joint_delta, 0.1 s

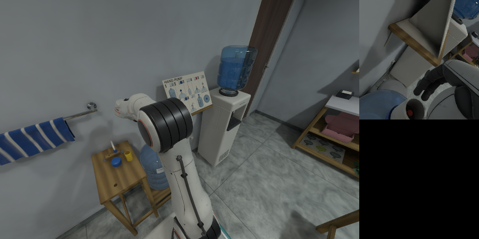R joints -2 16 100 -63 82 81, 606 -117 129, -2 0 -100, 4 -100 -1, 68, tips 22 22 176, 34 111 178, 9 111 177, -14 56 93, -31 56 84. Torso joints 397. Base. Camera 11 104 698, 64 -48 -60, -60 -80 0

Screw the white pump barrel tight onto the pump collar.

R526417606543280392501t500500500i500500500m500500500r500500501l501499500 B500500500
